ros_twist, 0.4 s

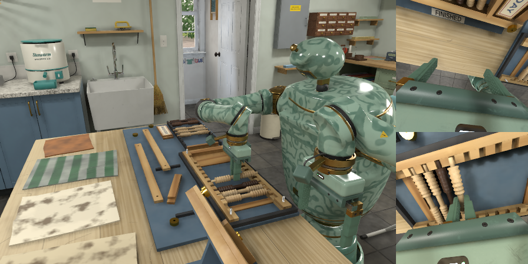R 416 -9 933, 0 0 -100, 0 -100 0, 11. L 415 378 1040, 0 -1 -100, 0 -100 1, 110. Base. Camera 803 748 1420, -30 -88 -37, -94 33 -1

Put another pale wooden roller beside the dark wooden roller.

right_twist: {linear: {x: 0.004, y: -0.001, z: -0.033}, angular: {x: 0.00, y: 0.00, z: 0.00}}
right_gripper: {position: 0.000}
left_twist: {linear: {x: 0.000, y: 0.000, z: 0.000}, angular: {x: 0.00, y: 0.00, z: 0.00}}
left_gripper: {position: 0.110}
cmd_vel: {linear: {x: 0.000, y: 0.000}, angular: {z: 0.000}}
